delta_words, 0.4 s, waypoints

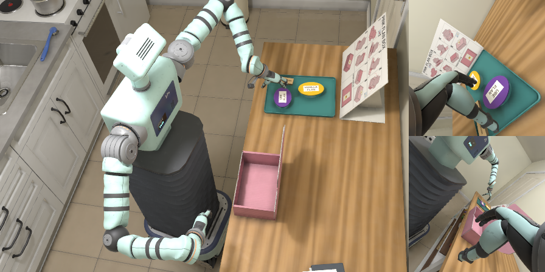R -188 1402 606, 8 97 24, 32 -25 91, 69, tips 12 -2 104, 18 80 106, 3 80 105. L 120 1480 1300, 2 97 24, -100 0 10, 81, tips 13 10 103, 18 -89 104, 4 -90 105. Base. Camera 2454, -11 81 58, 99 13 0

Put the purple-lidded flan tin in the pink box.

R left 4 near 3 tipaway 0t500500500i500500500m500500500 L left 4 up 3 near 3 tipaway 0t500501500i500500500m500500500 B519528472
